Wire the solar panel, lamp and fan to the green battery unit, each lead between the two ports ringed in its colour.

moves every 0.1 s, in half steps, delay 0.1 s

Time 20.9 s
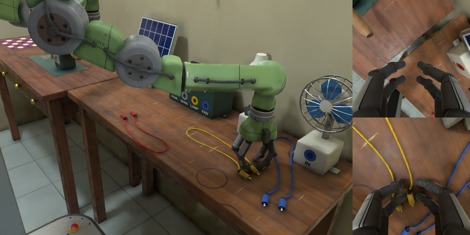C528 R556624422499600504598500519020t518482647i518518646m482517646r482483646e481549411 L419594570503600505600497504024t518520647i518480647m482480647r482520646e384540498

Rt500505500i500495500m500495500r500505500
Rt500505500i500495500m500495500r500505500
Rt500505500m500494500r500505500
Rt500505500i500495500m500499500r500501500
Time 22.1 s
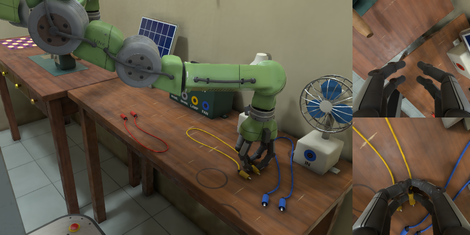C528 R557624422500600503598500519000t518496645i518506646m482511646r482488646e481549411 L419594570503600505600497504024t518520647i518480647m482480647r482520646e384540498

R496506501494500500500
hold
hold
Rt500505496i500484491
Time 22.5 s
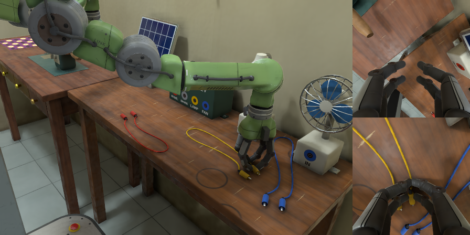C528 R557624422501600499598500519000t518496645i518506646m482511646r482488646e481549412 L419594570503600505600497504024t518520647i518480647m482480647r482520646e384540498

Rt500487501i500508501
hold
Ri500509501
Ri500508501
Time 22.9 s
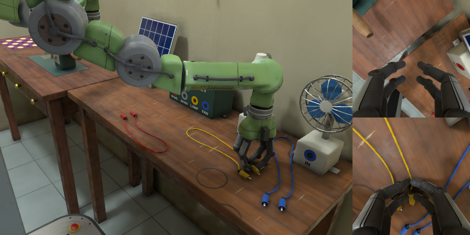C528 R557624422500600499598500519005t518487646i518508645m482511646r482488646e481549412 L419594570503600505600497504024t518520647i518480647m482480647r482520646e384540498

Rt500497501i500505501
Ri500504501
hold
hold
R490482505501498498500
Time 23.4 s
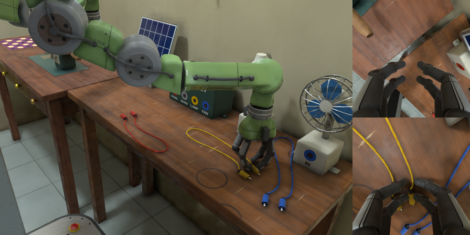C528 R557624422500600499598500519015t518484646i518515646m482511646r482488646e481549412 L419594570503600505600497504024t518520647i518480647m482480647r482520646e384540498

R480460514500492494500
R461452531502476482500t500501500
R447450547506460472500i500499500e398512496 Le500502500
R437456558502450475500
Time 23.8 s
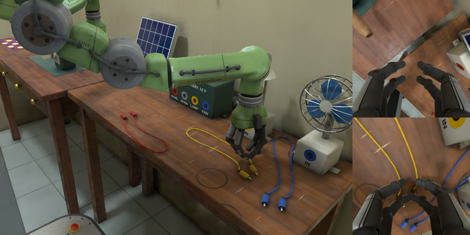C528 R550615429513599502593487535018t518483647i518517647m482504644r482494644e466551412 L419594570503600505600497504024t518520647i518480647m482480647r482520646e384540498

R447470549501456485500
R474488527500478494500
R495496507
hold
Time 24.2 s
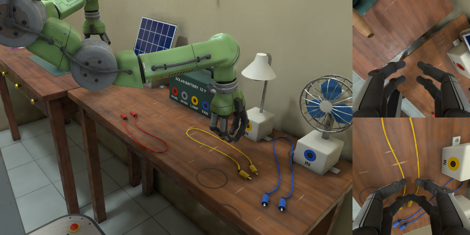C528 R543611436520598505583481553016t518484647i518516647m482504644r482494644e457552411 L419594571503600505600497504024t518520647i518480647m482480647r482520646e384540498

hold
Ri500501500
Rt500501500i500499500m500477485r500523486
R512496485501506504500t500496500i500504500m500518503r500484503
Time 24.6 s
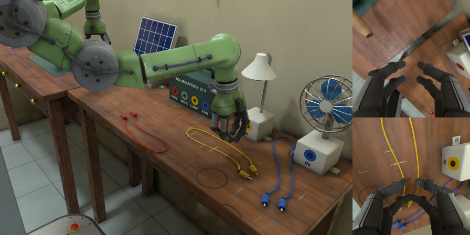C528 R543611435519598505583481553016t518484647i518516647m482504644r482494644e457552411 L419594570503600505600497504024t518520647i518480647m482480647r482520646e384540498

R534494465500516513500
R552498448501534515500r500484503
R559506440504556514500t500499500
R545514450505556517500r500497500
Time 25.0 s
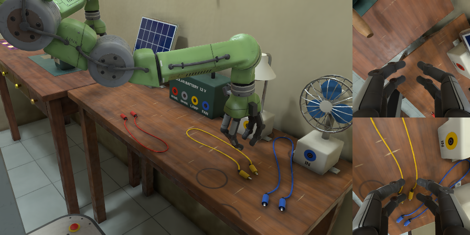C528 R551611427512599503593488535024t518480647i518519647m482520646r482480646e466550411 L419594571503600505600497504024t518520647i518480647m482480647r482520646e384540498

R525518473505540521500m500501500
R508514490505522517500
R499504497m500499500r500501500
hold
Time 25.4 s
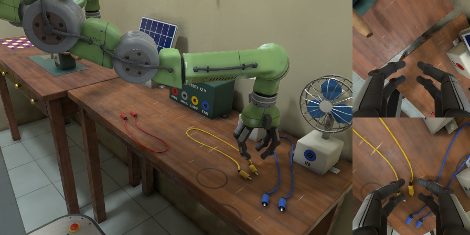C528 R556615422499600505600500509024t518480647i518520647m482521647r482479646e480547410 L419594570503600505600497504024t518520647i518480647m482480647r482520646e384540498

R498496499498500499500
Rm500499500r500501500
Rt500502500i500499500m500499500
R499514502500506500500i500498500m500498500r500501500
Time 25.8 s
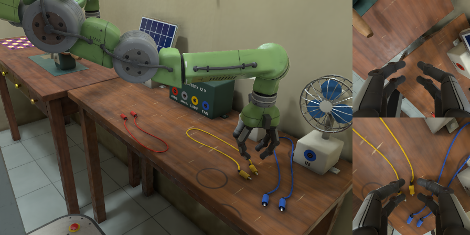C528 R556614422499600504600500509024t518480647i518520647m482520647r482480646e480547411 L419594570503600505600497504024t518520647i518480647m482480647r482520646e384540498

R501530504500516500500t500508497i500489496m500489496r500510497
R499536504500514500500t500502500i500498500m500497500r500503500
R499534502501506498500t500505498i500493498m500493498r500506498
R498526499501502498500t500497502i500504502m500503502r500498502
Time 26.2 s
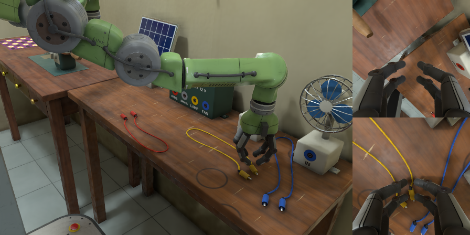C528 R557622422500600504600500501013t518485646i518514646m482515645r482485645e481549411 L419594570503600505600497504024t518520647i518480647m482480647r482520646e384540498

R496520499t500498501i500503501
R498510499
hold
R498504499
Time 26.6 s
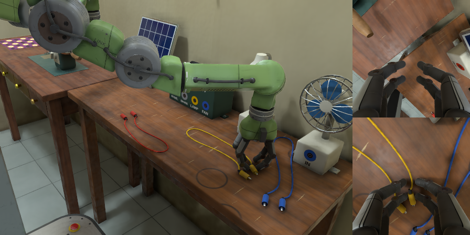C528 R557624422500600504600500500018t518483647i518517646m482516646r482484646e481550411 L419594570503600505600497504024t518520647i518480647m482480647r482520646e384540498

Rm500502500
Rt500501500i500499500m500500501
Rt500505500i500495500m500496500r500504500
hold
Rt500505500i500495500m500495500r500505500
Rt500505500i500495500m500495500r500505500
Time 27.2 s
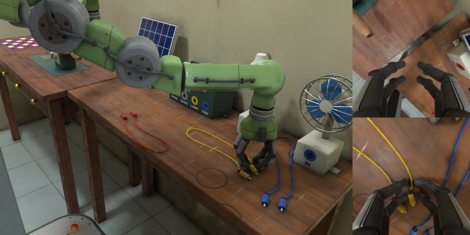C528 R557624422500600504600500500010t518488647i518513647m482514646r482485646e481550411 L419594570503600505600497504024t518520647i518480647m482480647r482520646e384540498

Rt500505500i500495500m500501500r500499500
R496504499t500505500i500495500m500501500r500499500
Rt500505500i500495500
Rt500501499i500498499m500497499r500503499
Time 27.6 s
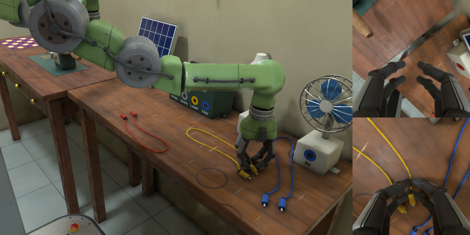C528 R557624422500600504600500500000t518493647i518508647m482514647r482485646e481550411 L419594570503600505600497504024t518520647i518480647m482480647r482520646e384540498

R496504499497500501500t500505497i500492496m500490497r500510497
R496504499494500500500t500511494i500484492m500482493r500518493
R497504501494500500500t500515493i500479489m500477490r500523490
R497502501494500500500
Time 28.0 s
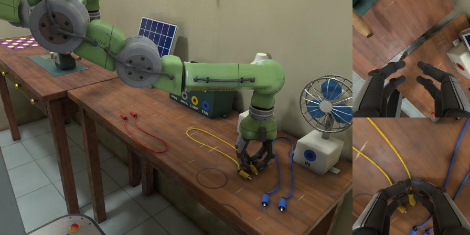C528 R557624422500600501600500500000t518495646i518506646m482512646r482486646e481550412 L419594570503600505600497504024t518520647i518480647m482480647r482520646e384540498

hold
hold
Rt500493500i500504500m500483493r500518493
Rm500487495r500514495
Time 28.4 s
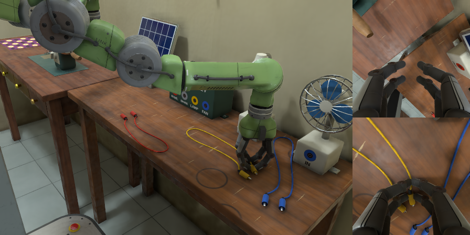C528 R557624423500600499600500500000t518496646i518506646m482511646r482487646e481550412 L419594570503600505600497504024t518520647i518480647m482480647r482520646e384540498

Rt500493500
Rt500492501i500505500m500486494
Ri500506501
Rt500494501i500506501
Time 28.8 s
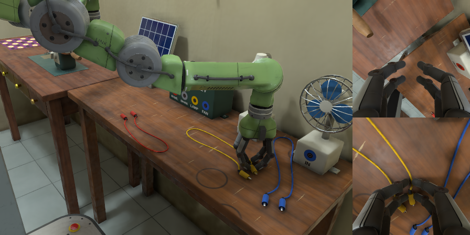C528 R557624423500600498600500500006t518488646i518510646m482511646r482487646e481550412 L419594570503600505600497504024t518520647i518480647m482480647r482520646e384540498

hold
hold
hold
R496498499
R496492499
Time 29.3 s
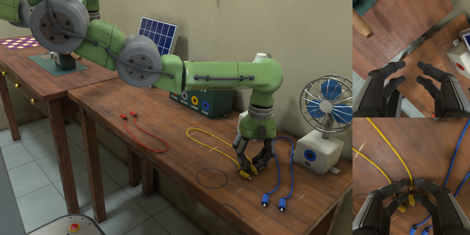C528 R557624423500600499600500500015t518484646i518514646m482511646r482486646e481550412 L419594570503600505600497504024t518520647i518480647m482480647r482520646e384540498

R498484499t500501500
R498476499501498498500i500501500
R492466506501490492500
R480458514501480485500
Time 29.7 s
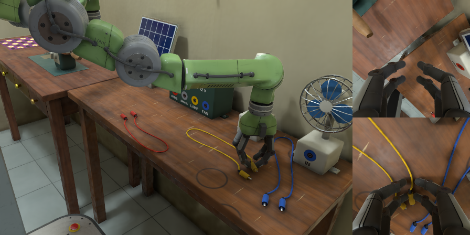C528 R557622423501600499600499501016t518483646i518516647m482511646r482486647e480549412 L419594570503600505600497504024t518520647i518480647m482480647r482520646e384540498

R461456533504464478500
R447458547504450472500m500490496r500511496e400512494 Le501502503
R440466555500446475500
R440474557498446482500
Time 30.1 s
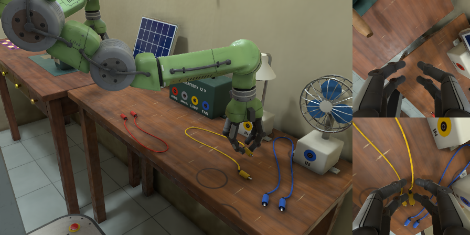C528 R550612429517599503595483526016t518484646i518516647m482511646r482486647e464552411 L419594570503600505600497504024t518520647i518480647m482480647r482520646e384541498

R438482563494444492500
R435486570494440498500
R434492574492440504500
R433494576490440505500
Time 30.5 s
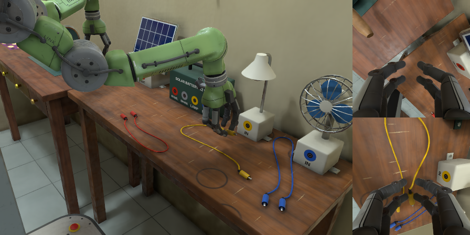C528 R534607446522597509570478568016t518484646i518516647m482511646r482486647e449552410 L419594570503600505600497504024t518520647i518480647m482480647r482520646e384541498

R432496578490438503500
R434498579492438504500
R436502579493438502500
R439504582495436502500
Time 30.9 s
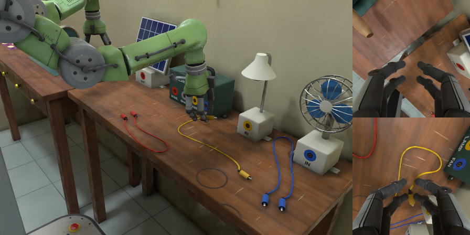C528 R522607461517598510537485592016t518484646i518516647m482511646r482486647e448551411 L419594570503600505600497504024t518520647i518480647m482480647r482520646e384541498

R443508584496434501500
R449512584494434500500
R461520586490432503500
R474526586487432506500
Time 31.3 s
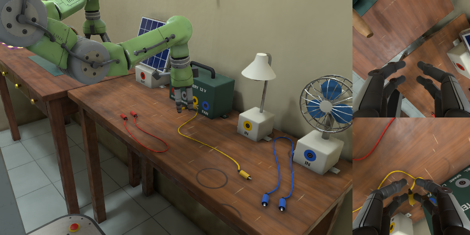C528 R508610482510599510482492598016t518484646i518516647m482511646r482486647e452550420 L419594570503600505600497504024t518520647i518480647m482480647r482520646e384541498

R493526568484448509500
R508522543483466511500
R510510519490482509500
hold
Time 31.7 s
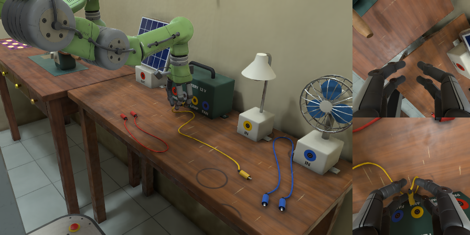C528 R507615495502600501451500587016t518484646i518516647m482511646r482486647e459547432 L419594571503600505600497504024t518520647i518480647m482480647r482520646e384541498

R499498496
hold
hold
hold
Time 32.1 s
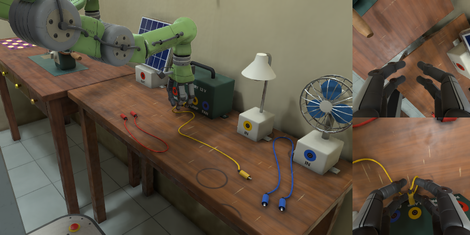C528 R507615495500600500448500585016t518484646i518516647m482511646r482486647e461547433 L419594570503600505600497504024t518520647i518480647m482480647r482520646e384541498

R507500505501494498500
R514498509499488497500
R513496511498490499500
R512498508
